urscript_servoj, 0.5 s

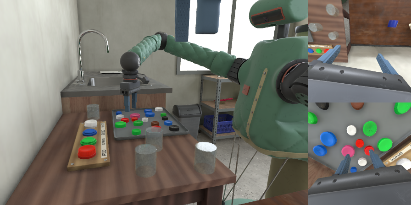R joints 115 37 -113 116 -76 75 -83, 671 -86 65, 1 0 -100, 41 91 0, 57. L joints 135 78 -102 112 112 -116 38, 558 522 334, 0 0 -100, 0 100 0, 110. Torso joints 468. Camera 622 776 301, -7 -97 -24, -100 6 1
servoj([2.0078, 0.6498, -1.9719, 2.0265, -1.3212, 1.3066, -1.4417]) # right
rq_move(123) # right
servoj([2.3547, 1.3640, -1.7738, 1.9559, 1.9483, -2.0227, 0.6625]) # left
rq_move(0) # left
set_torso([0.468])

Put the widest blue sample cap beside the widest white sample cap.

servoj([2.0448, 0.7976, -2.0255, 2.2452, -1.3798, 1.2904, -1.2780]) # right
servoj([2.3530, 1.3642, -1.7750, 1.9542, 1.9464, -2.0216, 0.6599]) # left
